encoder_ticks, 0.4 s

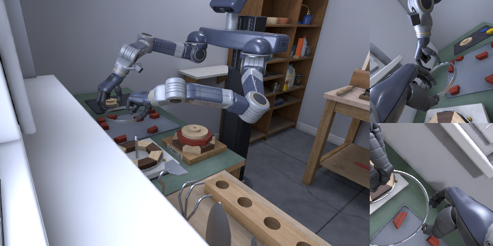R joints 12 101 -98 59 78 -60 43, 669 -29 158, 0 -1 -100, 98 18 0, 46, tips 15 16 124, 24 77 125, 7 77 125, -10 40 66, -22 39 59. L joints 38 74 -65 61 115 -66 -60, 622 116 169, 15 -41 -90, -30 85 -44, 22, tips 15 -29 124, 24 -67 125, 7 -66 125, -10 -40 66, -22 -39 59. Torso joints 481. Base. Camera 987 905 533, -55 -72 -42, -81 59 4
2187,3193,932,2724,2941,1364,2536,46,15,16,124,24,77,125,7,77,125,-10,40,66,-22,39,59,2481,2891,1311,2746,3358,1301,1365,22,15,-29,124,24,-67,125,7,-66,125,-10,-40,66,-22,-39,59,481,0,0,2048

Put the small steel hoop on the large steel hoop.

1961,3164,925,2479,2944,1353,2505,31,24,18,124,25,73,125,7,77,125,-10,40,66,-21,39,59,2491,2925,1352,2560,3408,1167,1225,8,17,-45,120,24,-67,125,7,-66,125,-10,-40,66,-21,-39,59,481,0,0,2048
